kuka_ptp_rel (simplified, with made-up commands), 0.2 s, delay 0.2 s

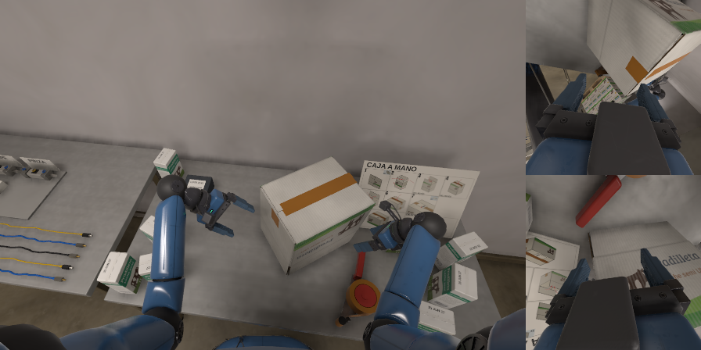R joints 35 6 93 27 -101 113, 455 -358 178, 22 39 -90, -63 76 17, 94. L joints 3 8 105 51 -110 43, 462 68 304, -5 -73 -68, 45 -62 64, 94. Torso joints 836. Base. Head 0 52. Camera 107 -4 975, 62 0 -78, 0 -100 0

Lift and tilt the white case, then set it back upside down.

R: PTP_REL {A1 0.56, A2 1.28, A3 -1.93, A4 0.83, A5 -0.07, A6 -1.84}
L: PTP_REL {A1 -0.46, A2 0.68, A3 -1.41, A4 -0.35, A5 0.74, A6 1.53}
SET_base({forward -0.1, left 0.7, turn_left 0.04})
